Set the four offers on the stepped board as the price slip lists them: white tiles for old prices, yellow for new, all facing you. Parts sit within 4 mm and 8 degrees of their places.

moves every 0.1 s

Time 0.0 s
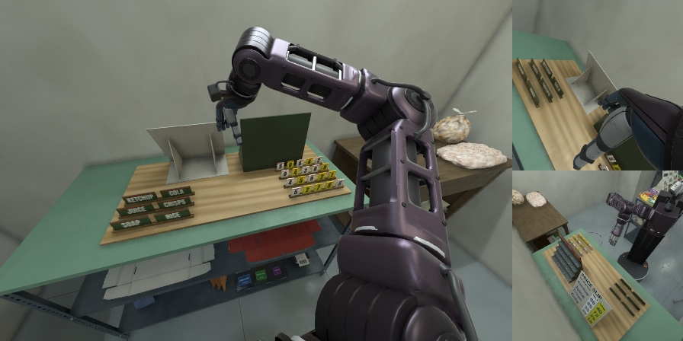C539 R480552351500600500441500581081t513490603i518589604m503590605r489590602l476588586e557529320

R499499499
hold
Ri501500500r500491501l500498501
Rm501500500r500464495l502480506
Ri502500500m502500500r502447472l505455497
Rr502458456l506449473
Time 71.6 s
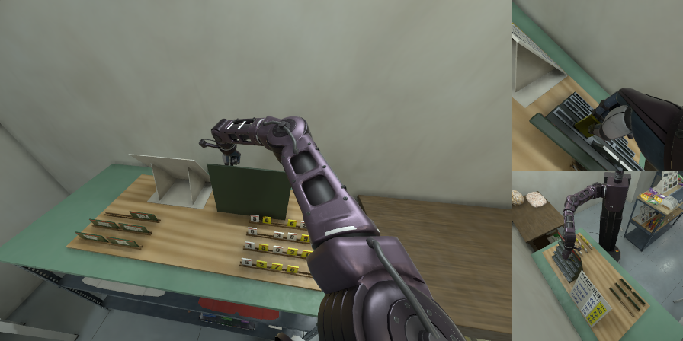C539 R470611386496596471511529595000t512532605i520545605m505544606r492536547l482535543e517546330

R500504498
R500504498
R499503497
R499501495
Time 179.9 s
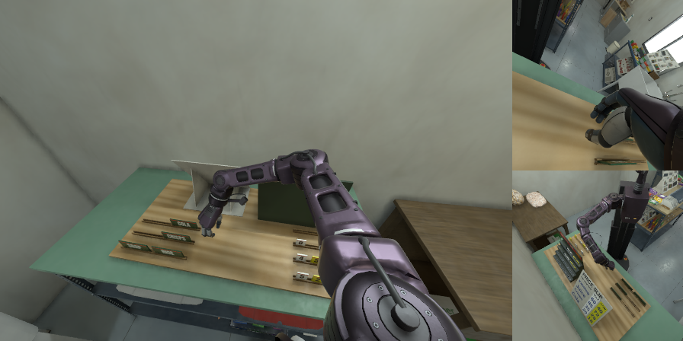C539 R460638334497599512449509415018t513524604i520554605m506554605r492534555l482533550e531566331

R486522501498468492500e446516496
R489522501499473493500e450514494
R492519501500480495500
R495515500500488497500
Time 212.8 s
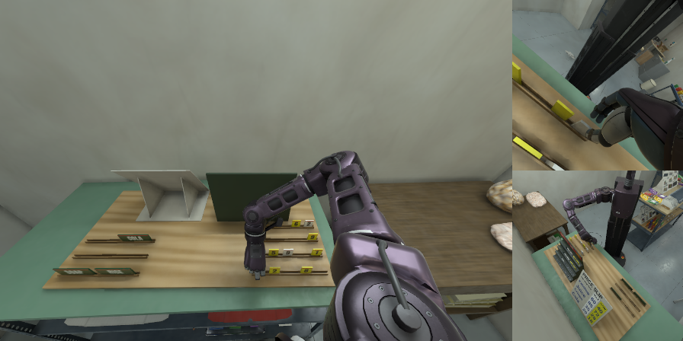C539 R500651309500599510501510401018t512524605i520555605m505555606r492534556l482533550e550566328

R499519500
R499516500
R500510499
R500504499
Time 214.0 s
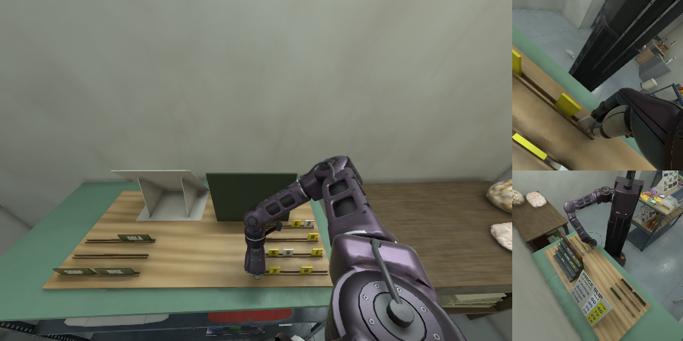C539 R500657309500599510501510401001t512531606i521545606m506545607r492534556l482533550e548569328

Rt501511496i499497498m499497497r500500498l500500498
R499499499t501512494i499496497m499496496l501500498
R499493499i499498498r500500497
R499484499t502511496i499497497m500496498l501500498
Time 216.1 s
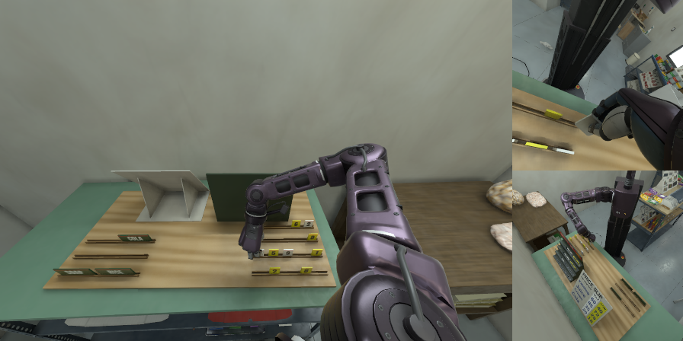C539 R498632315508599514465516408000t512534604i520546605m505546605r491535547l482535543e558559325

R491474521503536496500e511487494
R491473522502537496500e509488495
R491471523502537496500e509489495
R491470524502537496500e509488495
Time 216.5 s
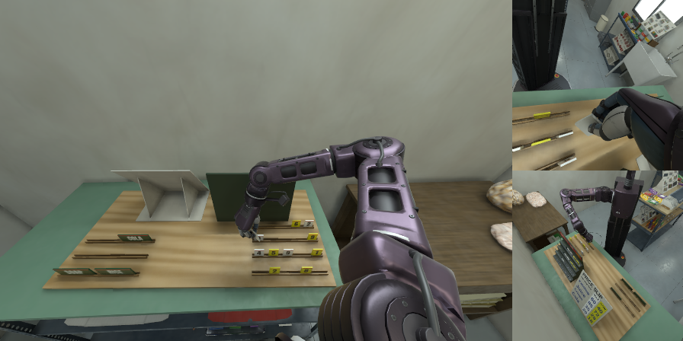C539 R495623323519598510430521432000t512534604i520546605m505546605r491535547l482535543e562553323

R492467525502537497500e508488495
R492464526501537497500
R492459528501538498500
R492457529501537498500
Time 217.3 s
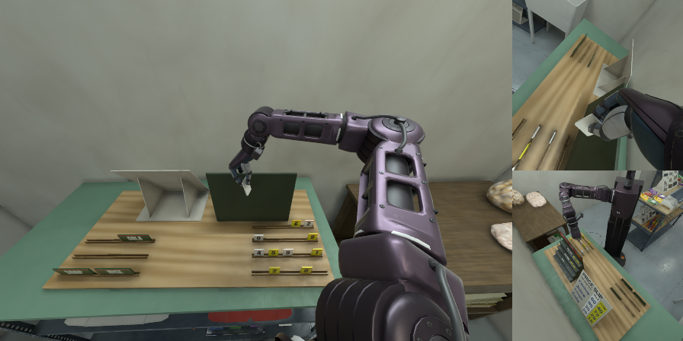C539 R489589349524596488408527529000t512534604i520546605m505546605r491535547l482535543e561542322

R483469547502537497500e469477508
R480479552501537497500t500508497r500501499e460482511
R478494557499537497500e450489513
R477508559498537497500e443498513
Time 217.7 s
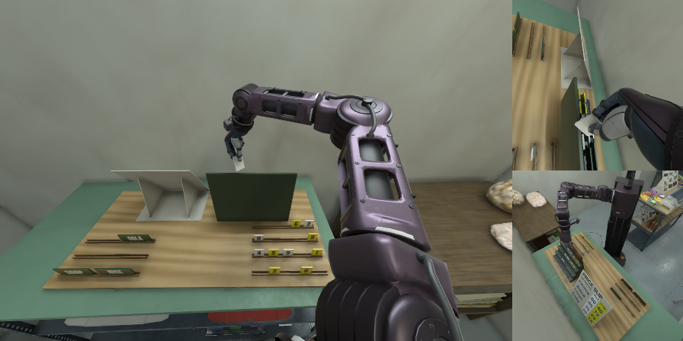C539 R481583370519595476435530570000t512533604i520546605m505546605r491536547l482535543e547535326

R479526556499536497500e441510512
R482539550500534498500e443521510
R492553539501530498500e455530508
R501561526503526498500e473532505
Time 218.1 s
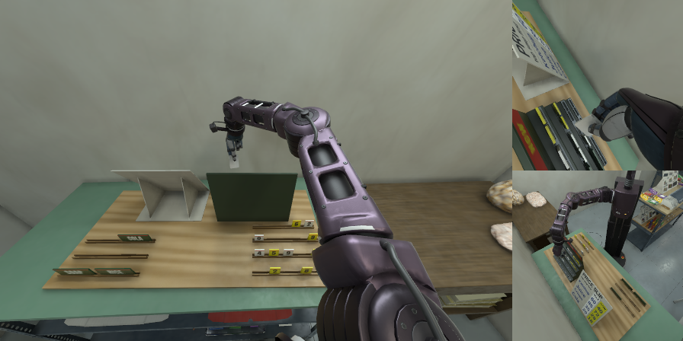C539 R476598388509594468472533590000t512533604i520546605m505546605r491536547l482535543e525541330

R510567513505522497500e490531504
R516568503505518497500
R517562497505513497500
R515553494504510498500
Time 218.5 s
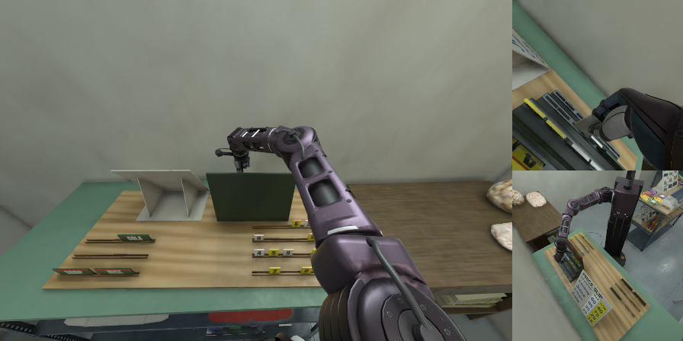C539 R481623390505596472494528596000t512533604i520546605m505546605r491536547l482535543e523552331

R510540493503506498500
R506528494502503499500
R503514497
R501505498
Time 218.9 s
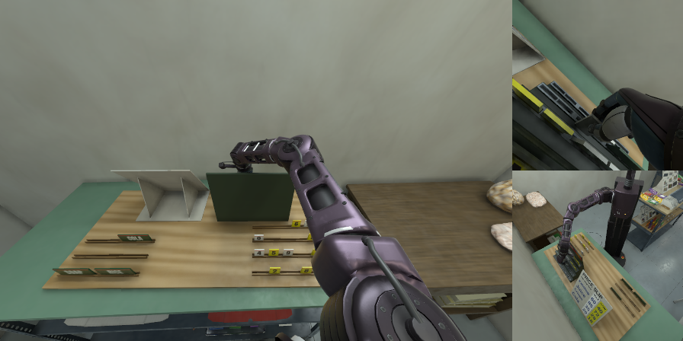C539 R483633389505596474499526596000t512533604i520546605m505546605r491536547l482535543e524557331

hold
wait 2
R500499500
R500499502
R499500504500500499500
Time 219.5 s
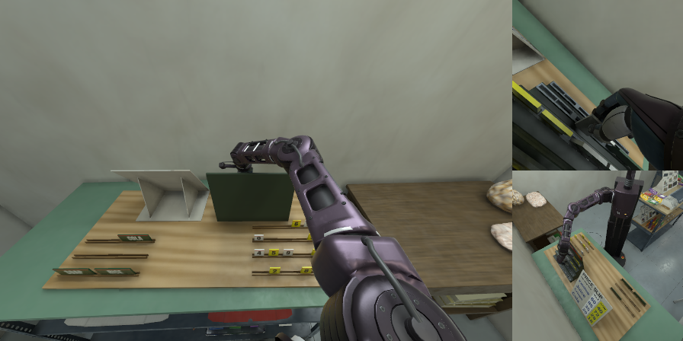C539 R483633390505596474499526596000t512533604i520546605m505546605r491536547l482535543e524558331

R499501504
R499501505
R500500505501501499500
R500500503
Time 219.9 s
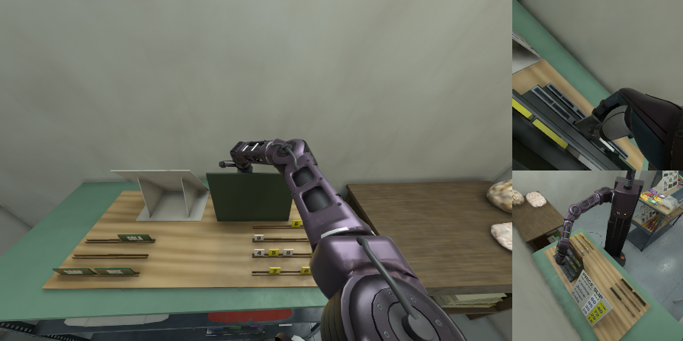C539 R483634392506596474499526596000t512533604i520546605m505546605r491536547l482535543e520560331

R500501500
R500502498
R500503498
R500504499
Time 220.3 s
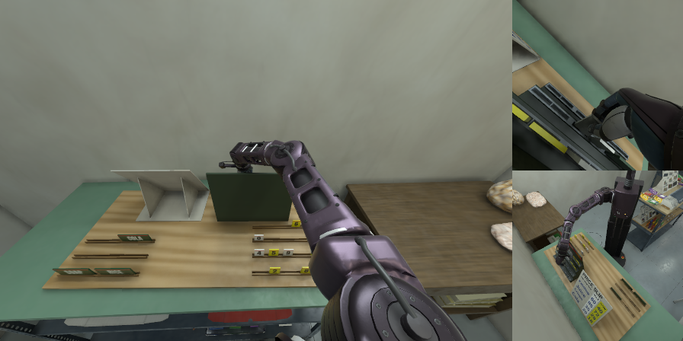C539 R483635392507596474500526597000t512533604i520546605m505546605r491536547l482535543e520561331

R500504499
R500503497
R499502494m500494497
R500501493
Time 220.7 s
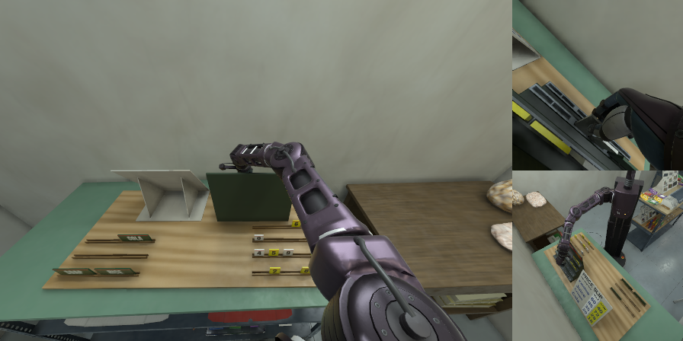C539 R483636392507596474500526597000t512533604i520546605m505546605r491536547l482535543e520562331

R500501493
R500502494
R499502494
R500501495
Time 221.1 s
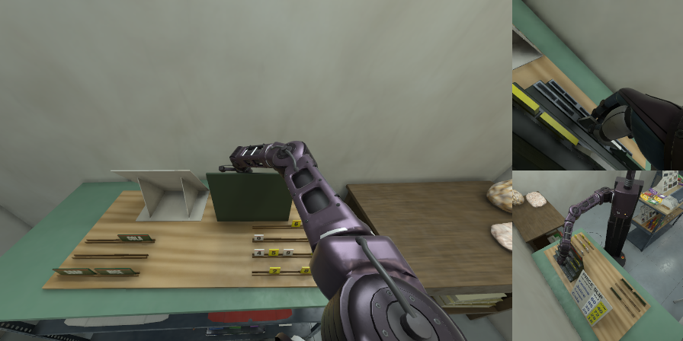C539 R483637390507596474500526597000t512533604i520546605m505545605r491536547l482535543e521561331

hold
R500499498
hold
hold
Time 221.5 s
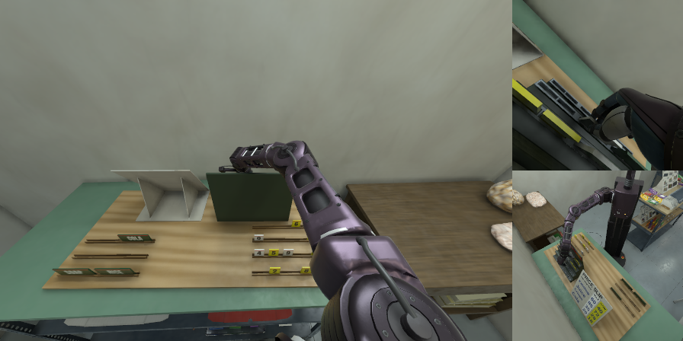C539 R483638390507596474500526597000t512532604i520546605m505545605r491536547l482535543e521561331

Rt500506498i499497499m500497499
Rt500501500i500499500m500499500
Rt500498500i500502500m500502500
Rt500497500i500504500m500504500
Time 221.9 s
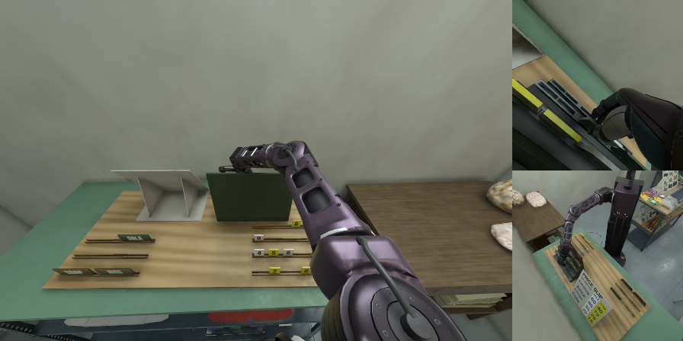C539 R483638390507596474500526597004t512530605i520547605m505546605r491536547l482535543e521561331

Rt500494500i500507500m500508500r500499501l500500501
Rl501498502
Rr500499505l500498504
Rr500499504l500499503
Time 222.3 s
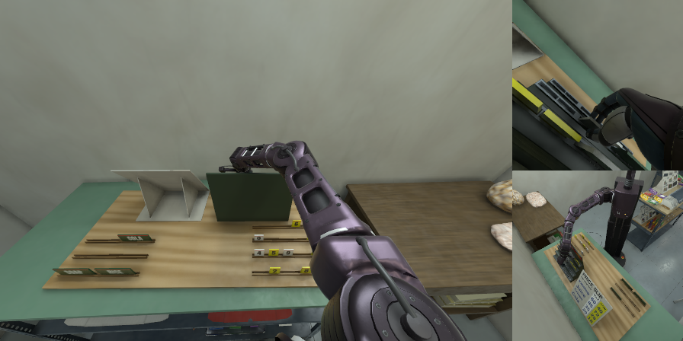C539 R483638390507596474500526597015t512525605i520553605m505554605r492534550l482533546e521561331

R500496499
R500487499r500500502l500500501
R500475500l500500501
R500461501499499502500r500500502l500500501
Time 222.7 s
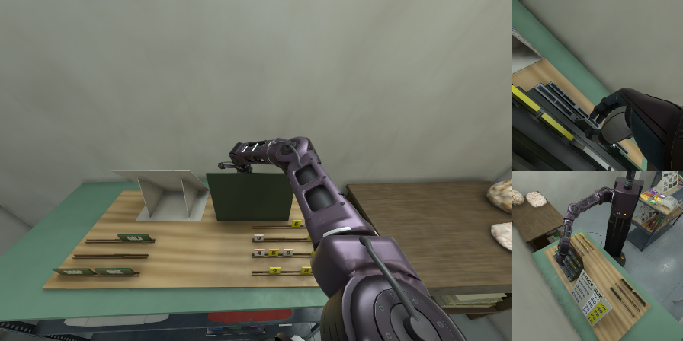C539 R483632390507596474500526597016t512525605i520553605m505554605r492534553l482533547e523559331

R501449502499497503500l501500501
R501439502499494505500r500500502l501500501
R503434501498491506500l500500501
R504432497498488506500l500500501e521471496
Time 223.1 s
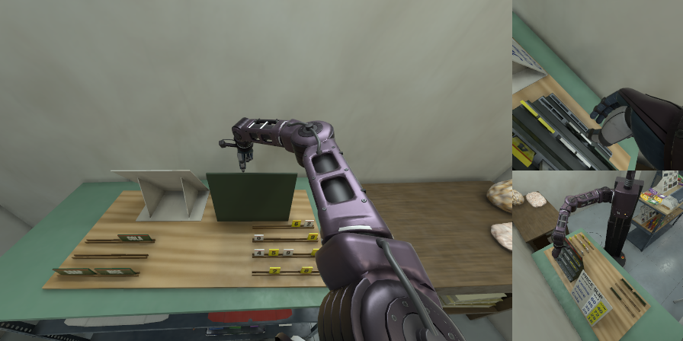C539 R484611391503596473491527596016t512525605i520553605m505554605r492534555l482533548e530549331

R507434489498483507500r500500501l500500501e528472494
R510441476498476508500e540478491
R513454463498470508500l500500501e547486489
R516472452498466507500
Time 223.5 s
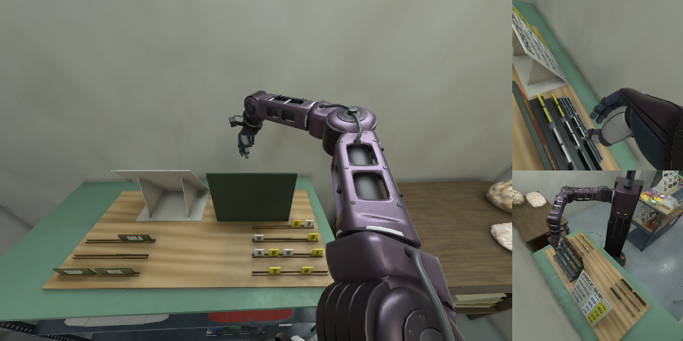C539 R488587381502596472456526586016t512525605i520553605m505554605r492534555l482533550e544540328

R517489446499464505500
R517504443499463504500
R516513443498463504500
R516521445497463503500
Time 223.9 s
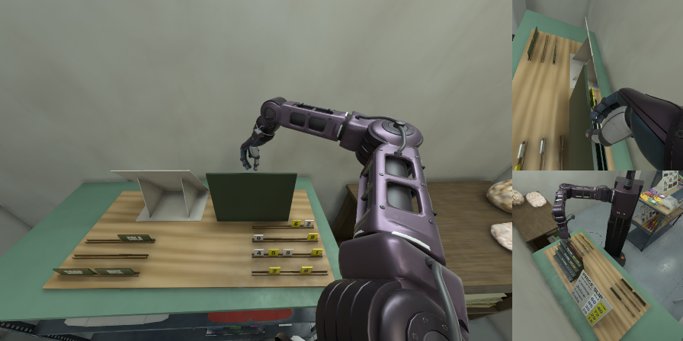C539 R495589360510596474419523554016t512525605i520553605m505554605r492534555l482533550e562544322

R517527447497463502500t501495499i500505500m500505500
R517532449497463501500
R517536452497463500500
R517539455497462500500i500502500
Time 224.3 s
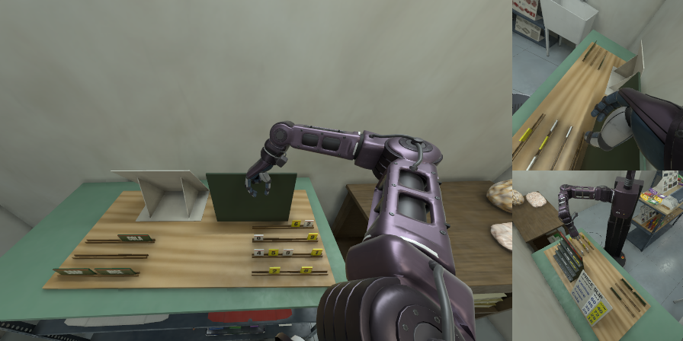C539 R502601342521596480403523508025t513520604i520558605m505559605r492534555l482533550e571551317

R517541458497463500500e508510494
R518543460498463500500e506508496
R518542463499463501500
R518541466500463502500t500500501
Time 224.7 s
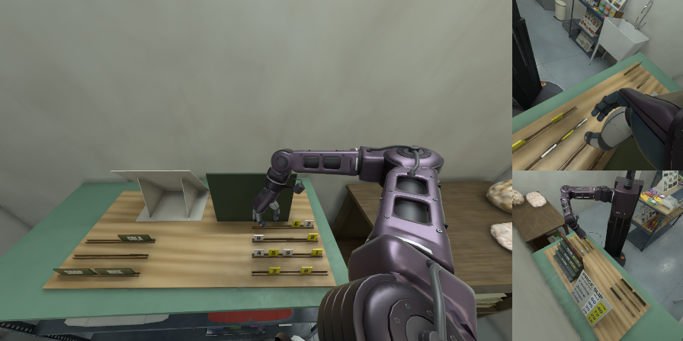C539 R509618327528596491411522460026t513520604i520559605m505559605r492534555l482533550e574555315

R518541470500464503500
R518540473500464505500
R519539475499464507500
R519538477499464508500
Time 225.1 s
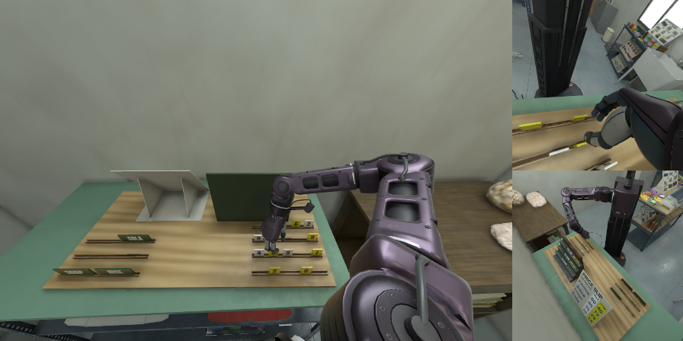C539 R517634318522598503439516422026t513520605i520559605m505559605r492534555l482533550e574559315

R519537479498464509500
R519538482497465510500
R519537485495467510500e491509506
R517535487494470509500e489510507
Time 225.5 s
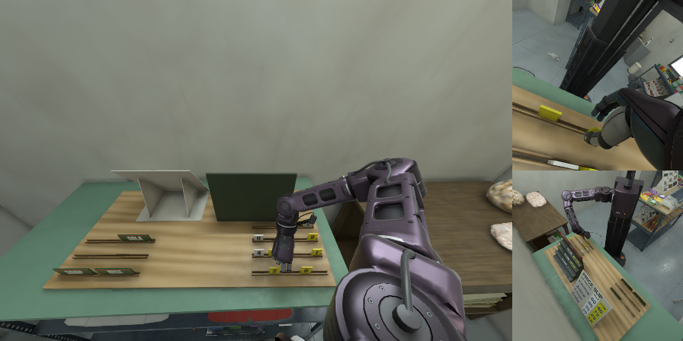C539 R524648311507600504479506402026t513520605i520559605m505559605r492534555l482533550e572563317

R513531491495475507500e490515505
R509527493496483505500e491515504
R505520496498490503500
R502510498
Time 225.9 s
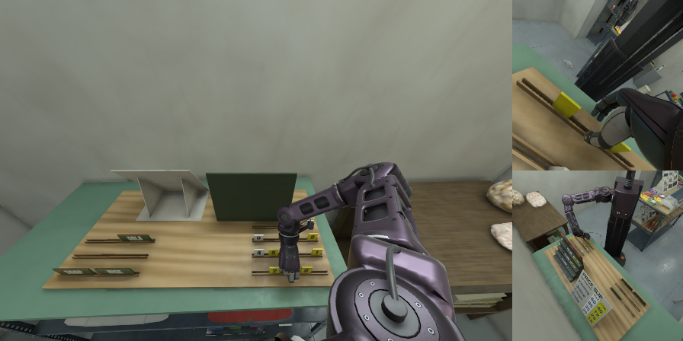C539 R527658309500600500500500400026t513520605i520559605m505559605r492534555l482533550e568567318

hold
hold
R499506500
R499512500
R499515501
